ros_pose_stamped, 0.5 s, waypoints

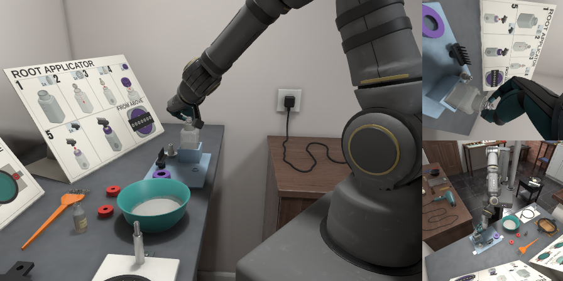R 554 -52 127, 27 -69 -67, 93 37 0, 10, tips 13 23 104, 13 55 105, 6 38 53. Base. Camera -40 439 357, 67 -65 -36, -70 -72 0
pose: {position: {x: 0.5537, y: -0.0523, z: 0.1265}, orientation: {x: 0.513, y: 0.757, z: -0.229, w: 0.334}}
gripper: {position: 0.0104}
thumb: {thumb_x: 0.0125, thumb_y: 0.0233, thumb_z: 0.1042}
index: {index_x: 0.0126, index_y: 0.0547, index_z: 0.1052}
middle: {middle_x: 0.0056, middle_y: 0.0380, middle_z: 0.0528}
base: {forward: 0.0000, left: 0.0000, turn_left: 0.000}

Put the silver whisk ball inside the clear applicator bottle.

pose: {position: {x: 0.5853, y: -0.0176, z: 0.1489}, orientation: {x: 0.580, y: 0.718, z: -0.243, w: 0.300}}
gripper: {position: 0.0169}
thumb: {thumb_x: 0.0125, thumb_y: 0.0182, thumb_z: 0.1042}
index: {index_x: 0.0126, index_y: 0.0598, index_z: 0.1052}
middle: {middle_x: 0.0056, middle_y: 0.0370, middle_z: 0.0548}
